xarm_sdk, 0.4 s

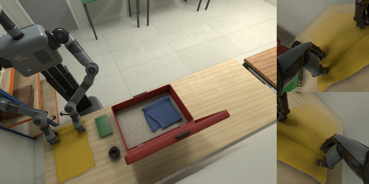R 434 -220 20, -4 0 -100, 99 -16 -4, 35, tips 17 21 123, 26 73 125, 6 73 124, -15 73 121. L 461 -27 20, -3 1 -100, -99 16 3, 36, tips 17 -20 124, 26 -72 124, 6 -73 125, -15 -73 121. Base. Camera 1069 229 1172, -46 26 -85, 54 84 -4
right.set_servo_cartesian([433.9, -220.2, 20.4, -177.9, 0.1, 80.7])
right.set_gripper_position(313)
right.move_thumb(17.1, 20.8, 123.3)
right.move_index(25.9, 72.6, 124.6)
right.move_middle(5.6, 72.8, 124.4)
right.move_ring(-14.9, 73.4, 121.1)
left.set_servo_cartesian([460.7, -26.9, 20.0, 178.4, 0.3, -99.1])
left.set_gripper_position(316)
left.move_thumb(16.9, -20.4, 123.6)
left.move_index(25.9, -72.5, 124.5)
left.move_middle(5.6, -72.8, 124.5)
left.move_ring(-14.9, -73.1, 121.2)
base.move(0.0, 0.0, 0.0)

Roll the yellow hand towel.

right.set_servo_cartesian([428.7, -219.5, 19.2, -177.8, 0.1, 80.7])
right.set_gripper_position(325)
right.move_thumb(16.1, 19.8, 123.3)
right.move_index(25.7, 72.7, 124.6)
right.move_middle(5.6, 72.9, 124.4)
right.move_ring(-14.7, 72.8, 121.0)
left.set_servo_cartesian([455.4, -26.2, 19.2, 178.4, 0.3, -99.0])
left.set_gripper_position(326)
left.move_thumb(16.3, -20.1, 123.7)
left.move_index(25.9, -73.9, 125.4)
left.move_middle(5.6, -73.0, 124.6)
left.move_ring(-14.7, -73.2, 121.2)
base.move(-0.1, 0.0, 0.0)
